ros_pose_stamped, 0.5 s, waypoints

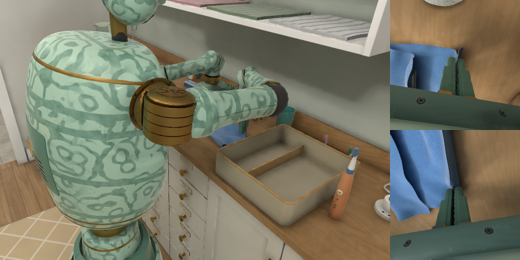R 557 -1 30, 0 1 -100, 99 -11 0, 2. L 573 223 30, 0 -1 -100, 99 -11 0, 2. Base. Camera -200 -707 600, 52 70 -49, 81 -58 3
right_pose: {position: {x: 0.5570, y: -0.0005, z: 0.0303}, orientation: {x: -0.746, y: -0.666, z: -0.003, w: 0.001}}
right_gripper: {position: 0.0021}
left_pose: {position: {x: 0.5727, y: 0.2228, z: 0.0299}, orientation: {x: 0.746, y: 0.666, z: -0.005, w: 0.002}}
left_gripper: {position: 0.0021}
base: {forward: 0.0000, left: 0.0000, turn_left: 0.000}

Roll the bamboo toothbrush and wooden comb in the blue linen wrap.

right_pose: {position: {x: 0.5302, y: 0.0022, z: 0.0512}, orientation: {x: -0.744, y: -0.668, z: -0.003, w: 0.000}}
right_gripper: {position: 0.0030}
left_pose: {position: {x: 0.5469, y: 0.2266, z: 0.0511}, orientation: {x: 0.743, y: 0.669, z: -0.006, w: 0.001}}
left_gripper: {position: 0.0030}
base: {forward: 0.0000, left: 0.0009, turn_left: 0.000}
